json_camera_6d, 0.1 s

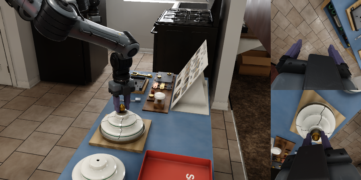R -56 72 1074, -1 89 45, -87 22 -45, 35. L -249 -334 1574, -1 89 45, 49 40 -78, 94. Base. Camera 684, 1 -89 -45
{"right": {"position": [-0.056, 0.072, 1.074], "rotation": [0.502, 0.397, -0.769, -0.865, 0.219, -0.451], "gripper": 0.035}, "left": {"position": [-0.249, -0.334, 1.574], "rotation": [0.873, -0.213, 0.438, 0.487, 0.400, -0.776], "gripper": 0.094}, "base": [0.000, 0.000, 0.000]}

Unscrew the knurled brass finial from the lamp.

{"right": {"position": [-0.056, 0.072, 1.074], "rotation": [0.302, 0.435, -0.848, -0.953, 0.128, -0.274], "gripper": 0.035}, "left": {"position": [-0.249, -0.333, 1.574], "rotation": [0.873, -0.213, 0.438, 0.487, 0.400, -0.776], "gripper": 0.094}, "base": [0.000, 0.000, 0.000]}
